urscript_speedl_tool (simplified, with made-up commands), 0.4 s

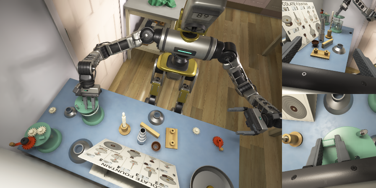R -237 733 363, -3 87 -50, -100 -1 4, 25. L 478 691 279, -100 7 0, 1 8 100, 110. Base. Camera 926, 3 85 52, 100 -4 0

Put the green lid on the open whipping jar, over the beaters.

right: speedl(in_tool([-0.022, 0.004, 0.038, 0.00, 0.00, 0.00]), a=5)
right: rq_move(253)
left: speedl(in_tool([0.000, 0.000, 0.000, 0.00, 0.00, 0.00]), a=5)
left: rq_move(0)
set_base([0.000, 0.000, 0.000])
